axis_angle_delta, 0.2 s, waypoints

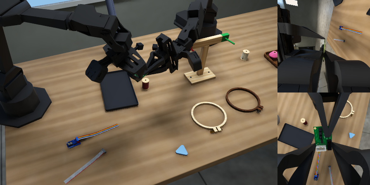R 373 -142 230, -3 35 -94, 99 11 1, 34. L 381 -107 231, 11 -94 -33, -3 33 -95, 1. Camera 873 -443 733, -60 38 -70, 54 84 -1

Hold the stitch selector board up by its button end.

right position: 0.0 0.0 0.0; rotation: -0.88 -0.46 -0.11 0.1; gripper: 3.0
left rotation: 0.85 -0.52 -0.13 0.2; gripper: 0.0
